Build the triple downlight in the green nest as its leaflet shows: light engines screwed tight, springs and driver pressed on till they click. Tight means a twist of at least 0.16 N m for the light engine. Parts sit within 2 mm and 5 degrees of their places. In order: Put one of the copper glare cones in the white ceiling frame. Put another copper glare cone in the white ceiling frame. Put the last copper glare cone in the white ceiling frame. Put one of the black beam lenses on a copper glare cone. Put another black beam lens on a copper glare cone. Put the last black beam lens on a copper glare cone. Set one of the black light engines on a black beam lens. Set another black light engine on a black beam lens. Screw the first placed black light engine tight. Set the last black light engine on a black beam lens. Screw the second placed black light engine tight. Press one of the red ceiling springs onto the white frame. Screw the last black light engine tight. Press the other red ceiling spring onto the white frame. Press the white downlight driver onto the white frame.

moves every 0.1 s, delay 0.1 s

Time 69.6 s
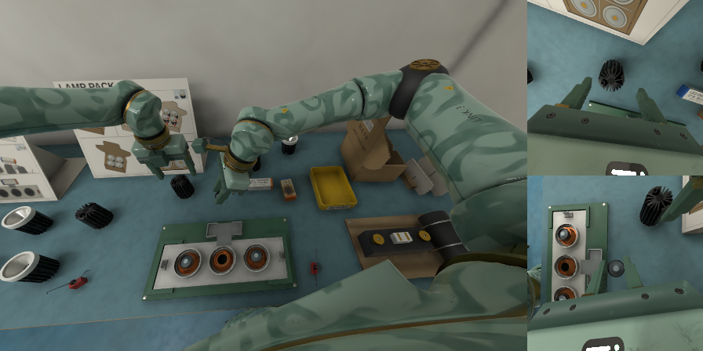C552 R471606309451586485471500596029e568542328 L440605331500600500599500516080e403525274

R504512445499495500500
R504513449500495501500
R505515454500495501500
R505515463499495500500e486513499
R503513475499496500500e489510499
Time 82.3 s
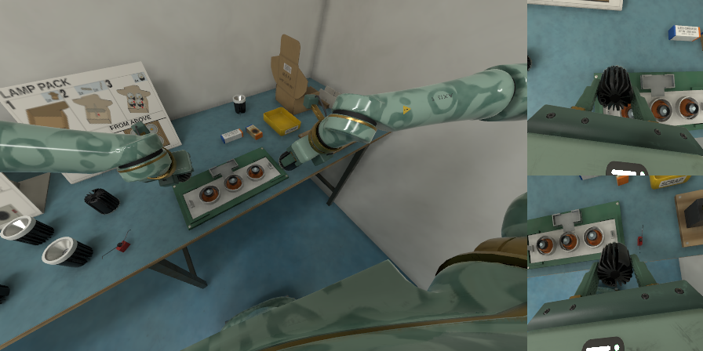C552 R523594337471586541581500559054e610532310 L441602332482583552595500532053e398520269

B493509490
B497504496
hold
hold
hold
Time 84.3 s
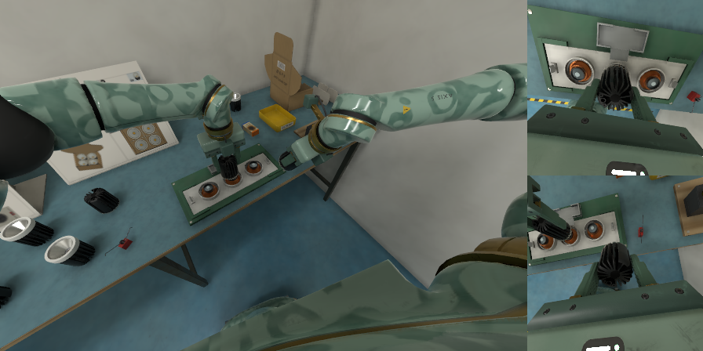C552 R523594337470586541581500559054e610532310 L476607341500600501587500549053e431533287

hold
hold
L501502499
L502505498
L502505498499500499500
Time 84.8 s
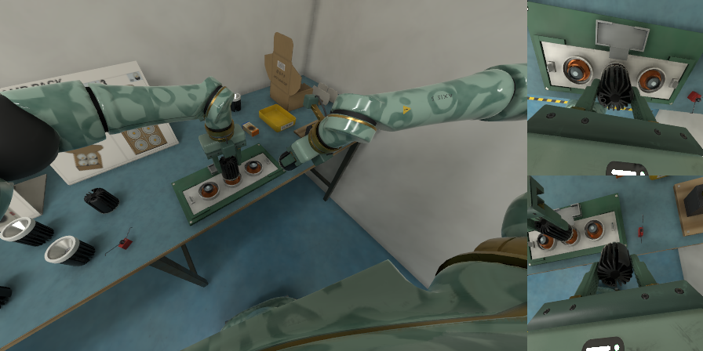C552 R523594337470586541581500559054e610532310 L476608341500600501587499549053e431533287

L501505499
L500505500500500500500
L500504500
L500504499
L500504499
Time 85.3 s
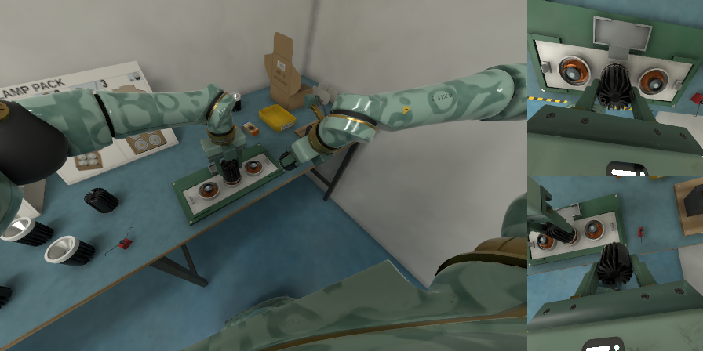C552 R523594337470586541581500559054e610532310 L476611341501600500587499549053e432536287

L499504500
L500503500
L500502499
hold
hold
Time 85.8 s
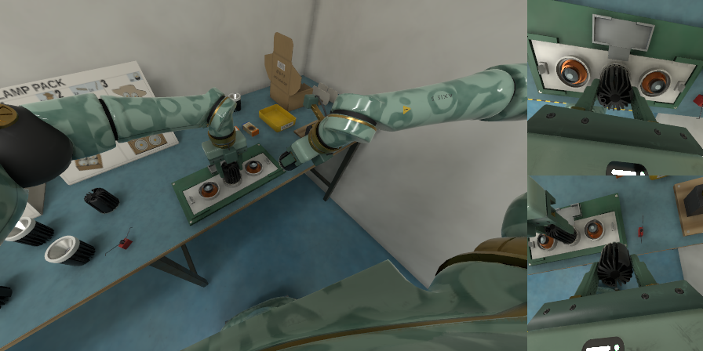C552 R523594337470586541581500559054e610532310 L476613341501600500587499549053e432537287

L500500500500522500500
L500501500500544500500
L500501500500551500500
L500501500500552500500
L500501500500552500500
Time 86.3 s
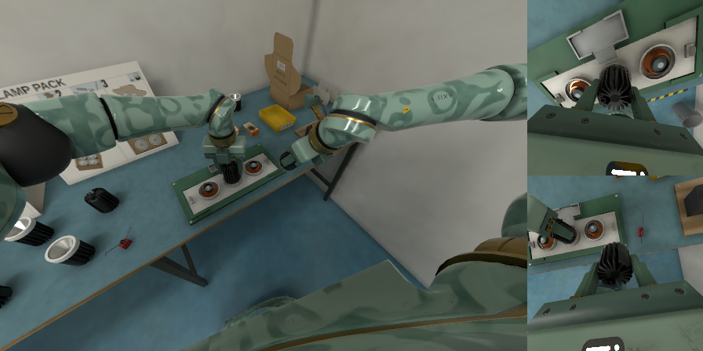C552 R523594337470586541581500559054e610532310 L476613341500600500599500489053e432537287

L500501500500552500500
L500501500500552499500
L500501500500552499500
L501501500500552499500
L501501499500552499500
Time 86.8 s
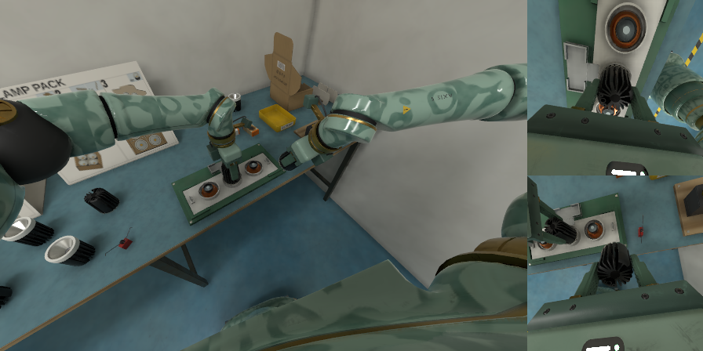C552 R523594337470586541581500559054e610532310 L476613341500600500546500411053e433536287

L501501499500552499500
L501501499500552500500
L501501499500552500500
L501501499500552500500
L501501499500552500500
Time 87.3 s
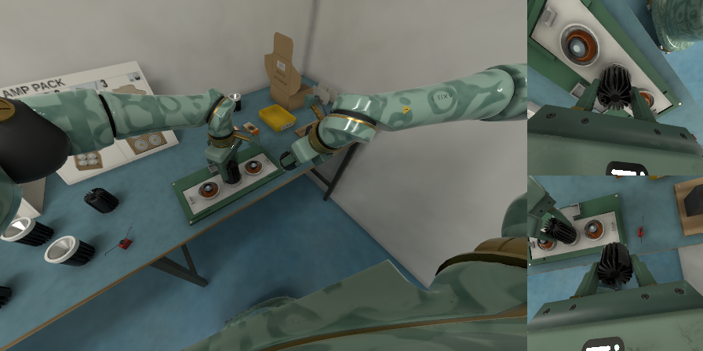C552 R523594337470586541581500559054e610532310 L476613341500600501451501413053e433535287

L501501498500552500500
L501501498500552500500
L501501498500549500500
L500501499499530500500
L500501498499511500500
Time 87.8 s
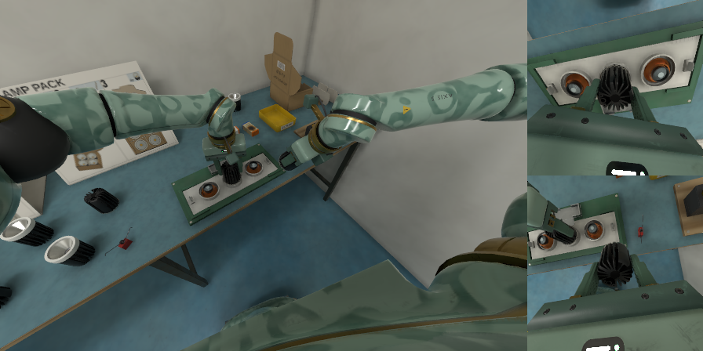C552 R523594337470586541581500559054e610532310 L476613341501600501401501487053e433535287

L500501498500502500500
hold
hold
L500499499500500500500
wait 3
L500499499500500500513
hold
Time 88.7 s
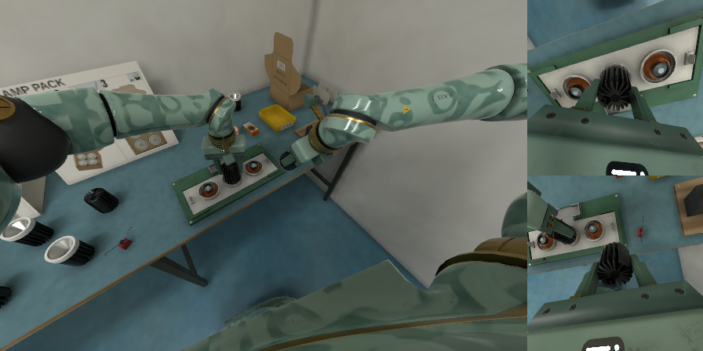C552 R523594337470586541581500559054e610532310 L476613341501600501400501491053e433534287

L500499499500498500500
L500500499500481500500
L500501499500460500500
L500501499500449500500
L500500499500447500500
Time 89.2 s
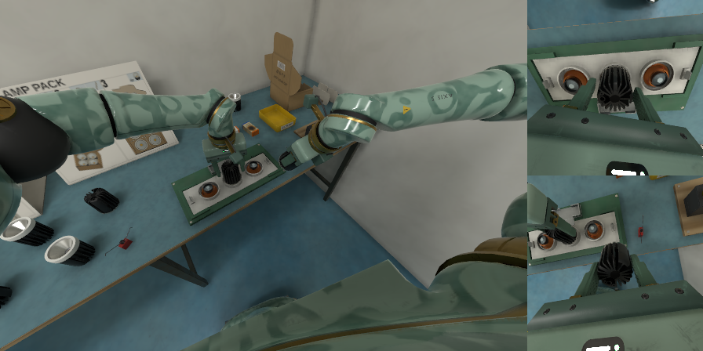C552 R523594337470586541581500559054e610532310 L476613341501600501408501462066e433535287

L500500499500446500500
L500500500500446500500
L500499500500447500500
L500499499500447500500
L500499499500446500500
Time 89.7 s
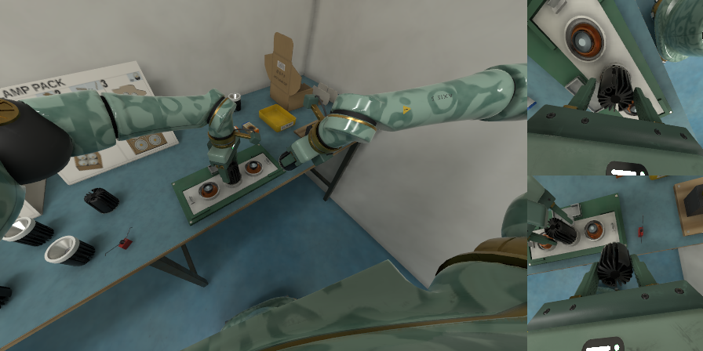C552 R523594337470586541581500559054e610532310 L476613341500600500485500401066e433536287

L500500499500446500500
L500500500501446500500
L500499500501447500500
L500499499500447500500
L500499499500446500500
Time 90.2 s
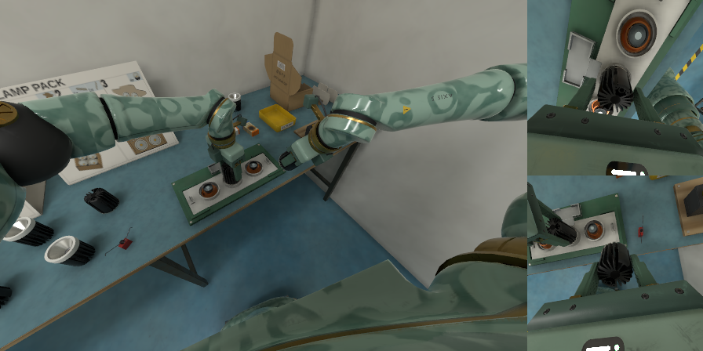C552 R523594337470586541581500559054e610532310 L476613341501600501578500437066e432536287

L500499500500446500500
L500500500500447500500
L500500499500446500500
L500500499500446500500
L500499499500447500500
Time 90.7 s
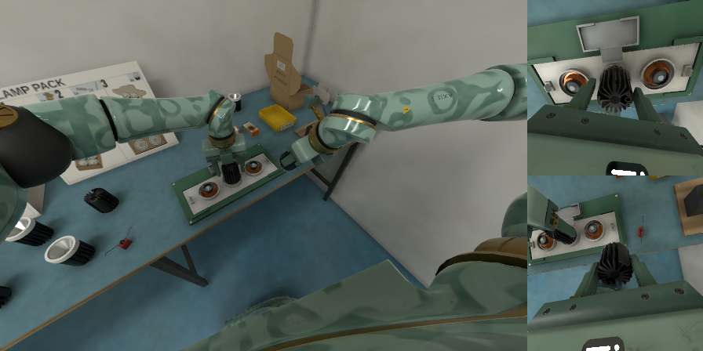C552 R523594337470586541581500559054e610532310 L476613341501600500594499535066e432537287

L500499500500447500500
L500499499500446500500
L500500499500446500500
L500500500500447500500
L500499500499447500500
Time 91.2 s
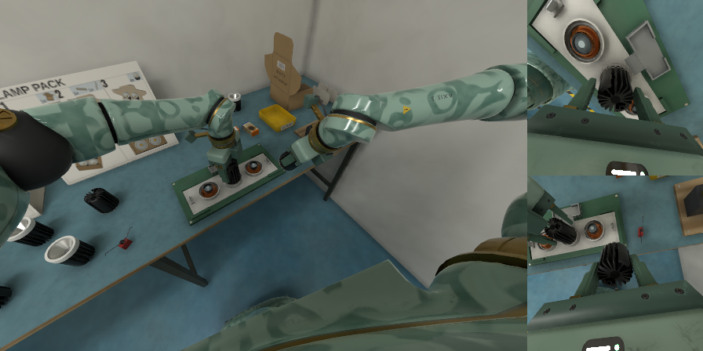C552 R523594337470586541581500559054e610532310 L476613341501600501518499598066e431539287

L500499499499446500500
L500500499500447500500
L500500499500465500500
L500499499500487500500
hold
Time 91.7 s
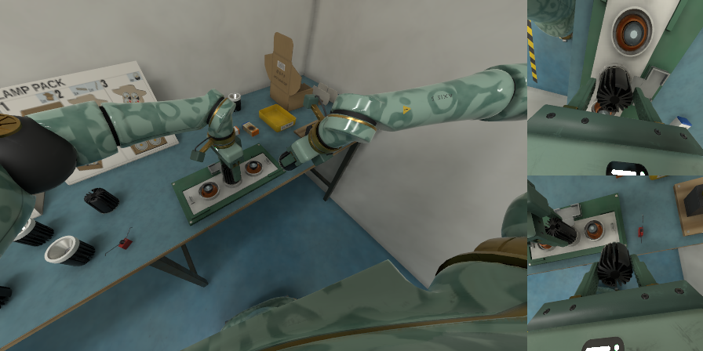C552 R523594337470586541581500559054e610532310 L476613341501600500433501574066e431540287

L500499500500500500475
hold
hold
hold
L500500499500502500500
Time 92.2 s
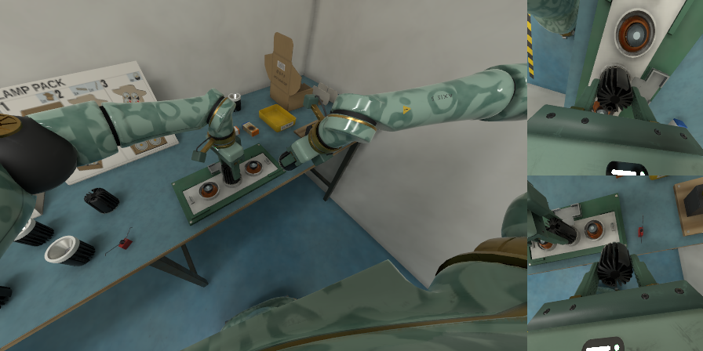C552 R523594337470586541581500559054e610532310 L476613341501600500432501573054e431540287

L500500499500519500500
L500500499500540500500
L500500499500551500500
L500500499500554500500
L500500499500554500500
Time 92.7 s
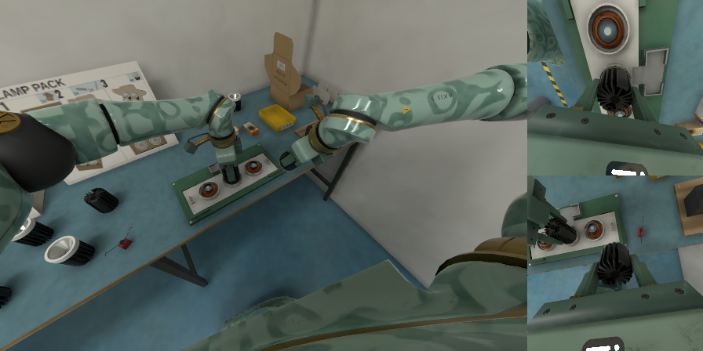C552 R523594337470586541581500559054e610532310 L476613341501600500486500599054e431539287

L500500499500554500500
L500500499500554500500
L500500499500553500500
L500500499500553500500
L500500499500554499500
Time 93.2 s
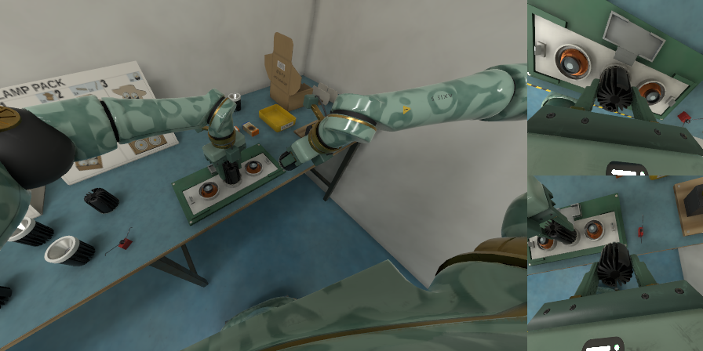C552 R523594337470586541581500559054e610532310 L476613341500600500578500563054e432538287

L500500499500554499500
L500500499500554499500
L500500499500554499500
L500500499500553499500
L500500499500553499500
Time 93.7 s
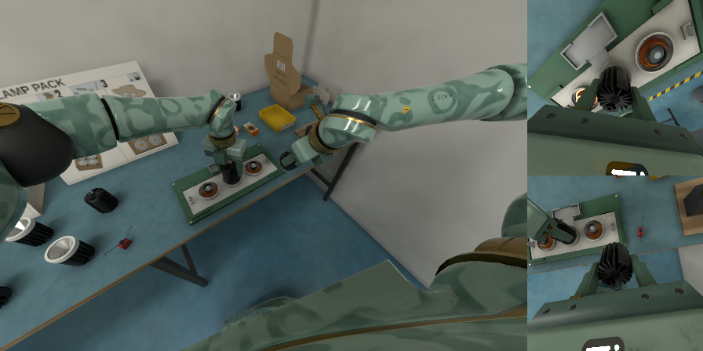C552 R523594337470586541581500559054e610532310 L476613341500600500593500464054e432537287

L500500499500554499500
L500500499500554499500
L500500499500554499500
L500500499499554500500
L499500499499553500500
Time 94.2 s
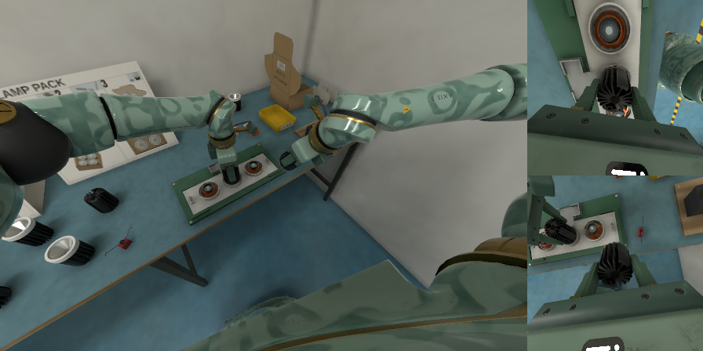C552 R523594337470586541581500559054e610532310 L476614341501600501517501401054e432536287

L499500500499553500500
L500500500499554500500
L500500500500554500500
L500500500500554500500
L499500500500554500500
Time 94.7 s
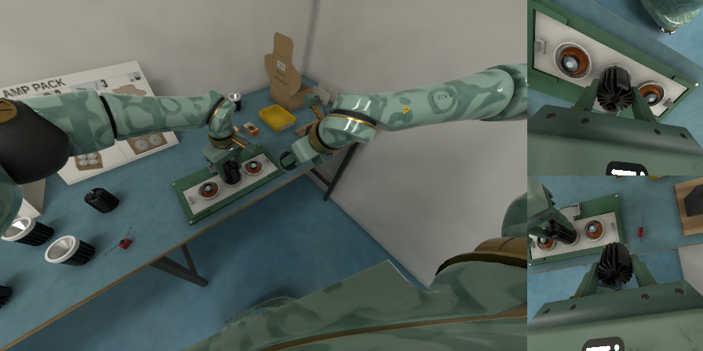C552 R523594337470586541581500559054e610532310 L476614341501600501424501435054e433535287

L500500500500552500500
L500500500500535500500
hold
L500500500500502500500
hold
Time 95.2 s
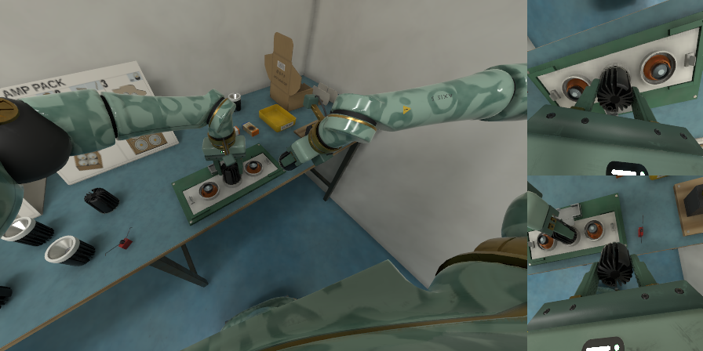C552 R523594337470586541581500559054e610532310 L476614341501600500400501491054e433535287

L500500500500500500512
hold
hold
hold
L500499499500499500500
L500499499500482500500
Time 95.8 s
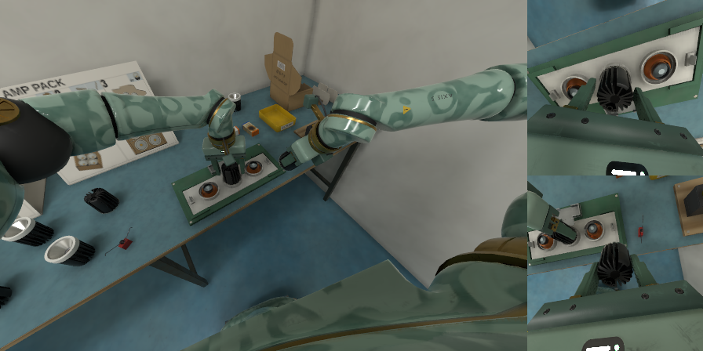C552 R523594337470586541581500559054e610532310 L476614341501600500400501491066e433535287

L500499499500460501500
L500499499500449501500
L500499500501447500500
L500500500501447500500
L500500499500447500500
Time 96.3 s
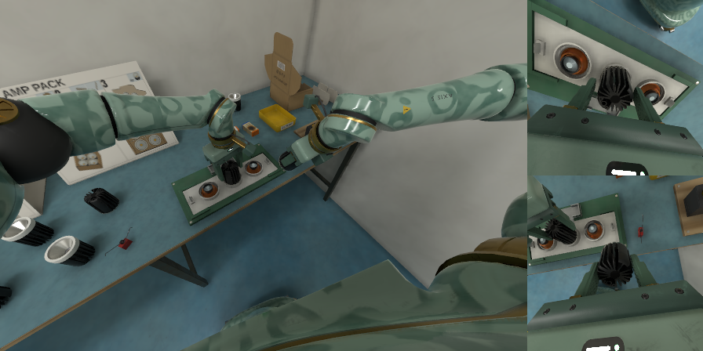C552 R523594337470586541581500559054e610532310 L476614341500600501438501422066e433535287

L500499499500447500500
L500499500500447500500
L500500500500448500500
L500500499500448500500
L500499499501447500500
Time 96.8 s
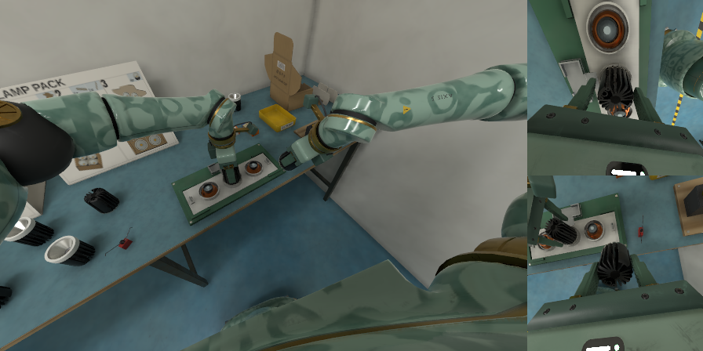C552 R523594337470586541581500559054e610532310 L476614341501600500533500406066e433536287

L500499499501447500500
L500499500500447500500
L500499500500447500500
L500500499500447500500
L500500499500447500500
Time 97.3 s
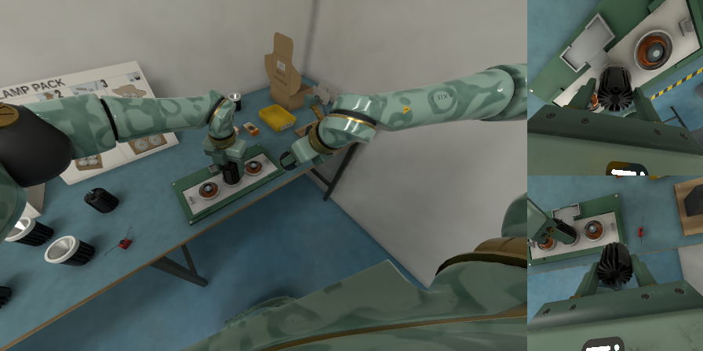C552 R523594337470586541581500559054e610532310 L476614341501600500598499479066e432537287

L500499500500447500500
L500499500500447500500
L500500499500447500500
L500500499500447500500
L500499499500447500500
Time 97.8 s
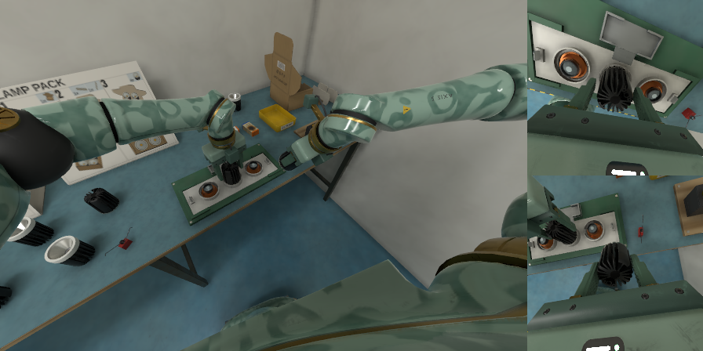C552 R523594337470586541581500559054e610532310 L476614341501600501569499573066e431538287

L500499499500447500500
L500500499500448500500
L500500500500448500500
L500499500499447500500e502499500
L500499499499448500500
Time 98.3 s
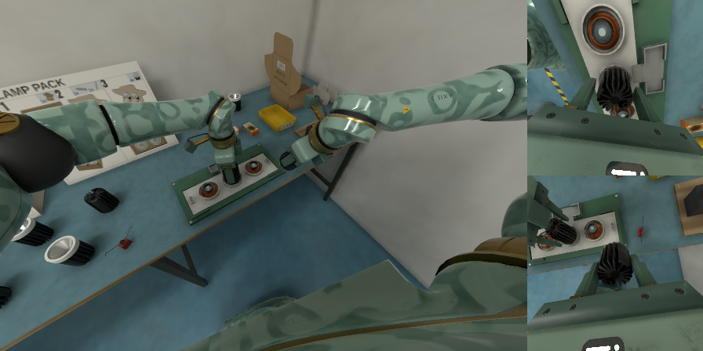C552 R523594337470586541581500559054e610532310 L476614341501600501475500597066e431540287

L501499499500465500500
L500500499500487500500
hold
L500499499500500500475
hold
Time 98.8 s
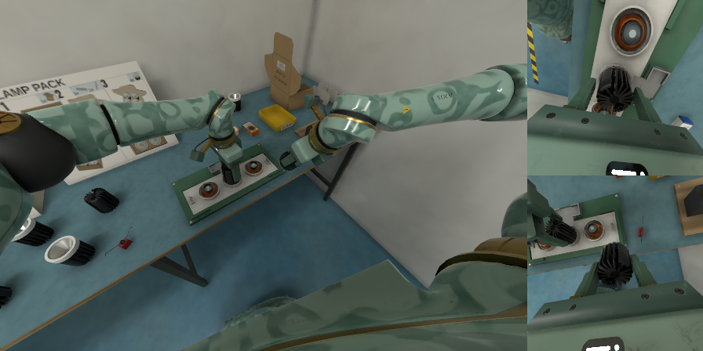C552 R523594337470586541581500559054e610532310 L476614341501600500437500578064e431539287

hold
hold
L500499500500502500500
L500499500500518500500
L500499500500539500500
L500499499500549500500
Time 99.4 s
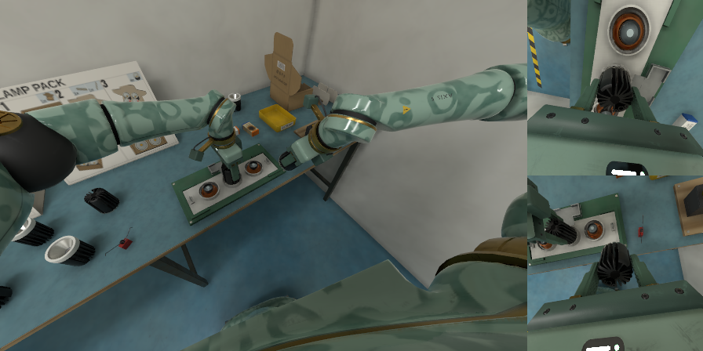C552 R523594337470586541581500559054e610532310 L476614341501600500447500585054e431539287

L500499499500551500500
L500499499500552500500
L500499499500552500500
L500499499500552500500
L500499499500552500500
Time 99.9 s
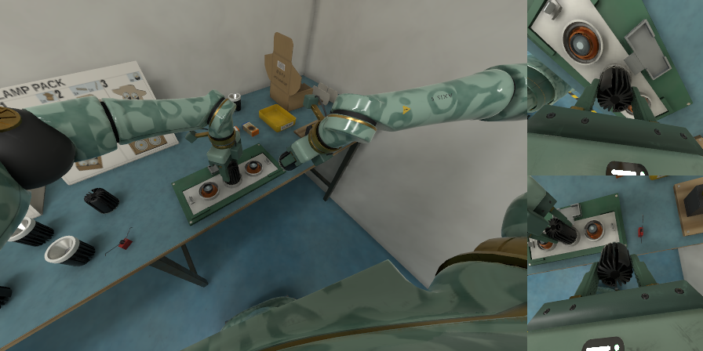C552 R523594337470586541581500559054e610532310 L476614341501600500540500592054e432538287

L500499499500552500500
L500499499500552500500
L500499499500551500500
L500499499500551500500
L500499499500552499500
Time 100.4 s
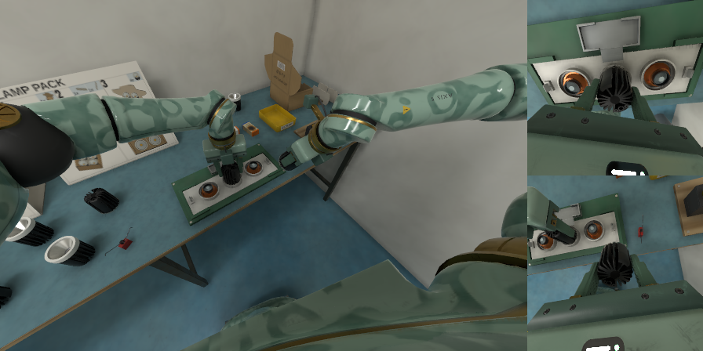C552 R523594337470586541581500559054e610532310 L476614341500600500599500516054e432537287

L500499499500552499500
L500499499500552500500
L500499499500551500500
L500499499500545499500
L500499499500537500500
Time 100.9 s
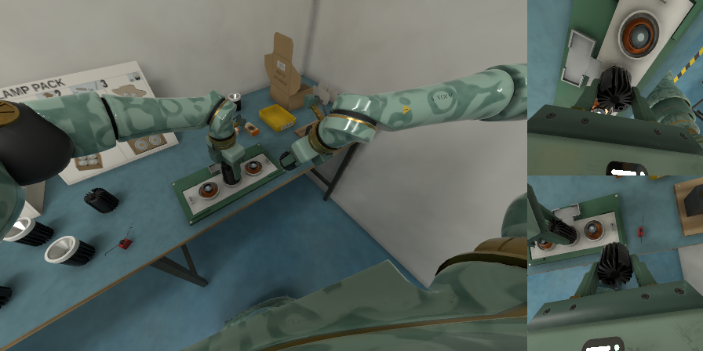C552 R523594337470586541581500559054e610532310 L476614341500600501567500426054e433536287

L500499500499528500500
L500499500499521500500
L500499499500513500500
hold
hold
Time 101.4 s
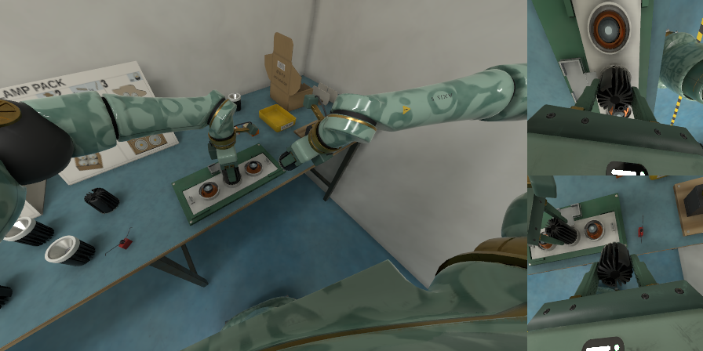C552 R523594337470586541581500559054e610532310 L476614341500600501525501403054e433536287

hold
hold
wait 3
L499498499500504500500
L499498499500507500500
L499498499500507500500
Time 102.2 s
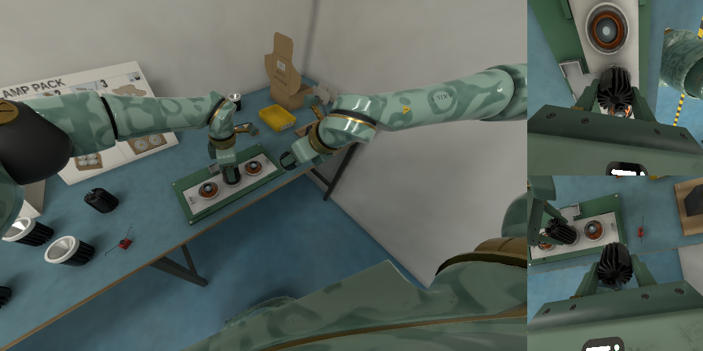C552 R523594337470586541581500559054e610532310 L476614341500600501522501402054e433536287

L499498499500506500500
hold
hold
L500499500500502500512
hold
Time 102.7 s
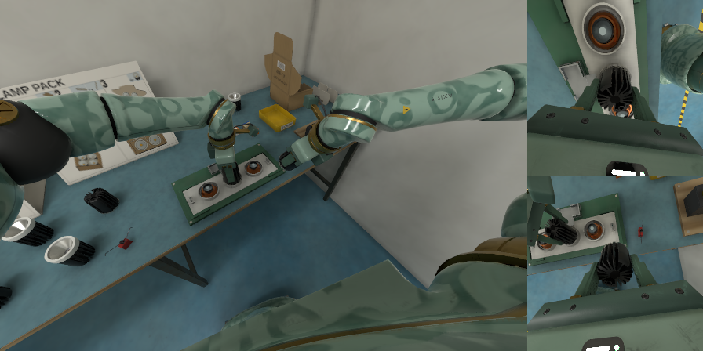C552 R523594337470586541581500559054e610532310 L476614341501600500517500401054e433536287

L500499499
hold
R499500500 L500499499500497500500
R495501501498497497500 L500498499500477500500
R491503503497495494500 L500498499500457500500
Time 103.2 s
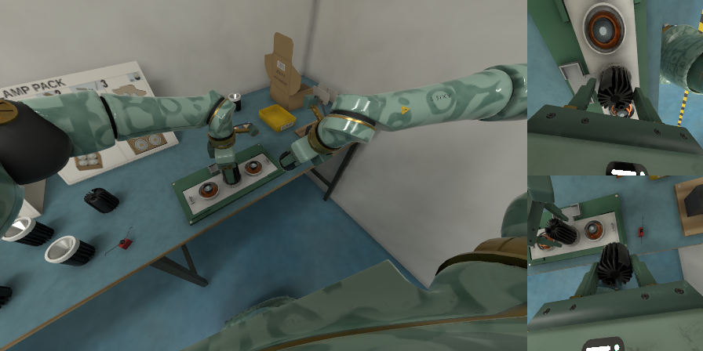C552 R522595337471587541581500559054e610532310 L476614341501600500522500402066e433536287

R488505504496493492500 L500498500500449500500
R486506505495492492500 L500497500500451500500
R485506507494492492500 L500491499500469500500
R484506508494492492500 L499483499500489500500
R482506508494491492500 L494474498500496500500
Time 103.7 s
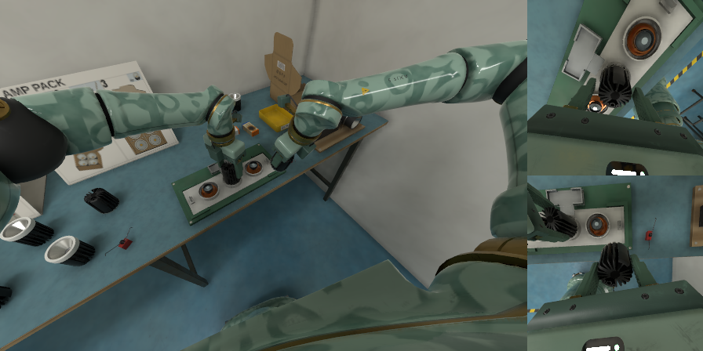C552 R515598341480594528571494570054e598529318 L476611341501600500583499444066e432535287

R480506509494491492500 L487469496500495500514
R478505510494492493500 L472473492500492500500
R476506512494492493500 L457480488500489500500
R475507513494491493500 L450486485499488500500
R476508513494491494500 L448491485499488500500
